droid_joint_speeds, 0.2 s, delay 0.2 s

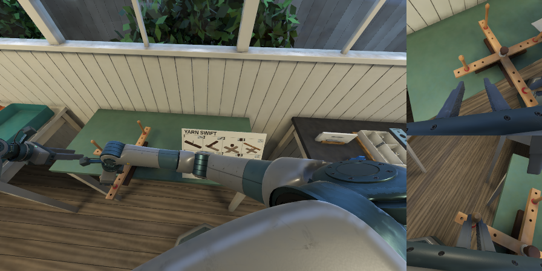R joints 41 -9 -62 81 -143 76 -7, 538 281 138, 13 49 -86, 96 -26 0, 11. L joints 34 40 -16 85 -116 86 -37, 697 386 210, 33 -38 -86, -75 -66 0, 50. Torso joints 884. Base. Head -24 51. Camera 125 -27 803, 57 -26 -78, -41 -91 0

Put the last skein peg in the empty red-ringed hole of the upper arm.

[0.00, 0.00, -0.01, -0.01, 0.00, -0.01, 0.00, 1.00, 0.00, 0.00, 0.00, 0.00, 0.00, 0.00, 0.00, 0.61, 0.000, 0.000, 0.000, 0.00, 0.00, 0.00]
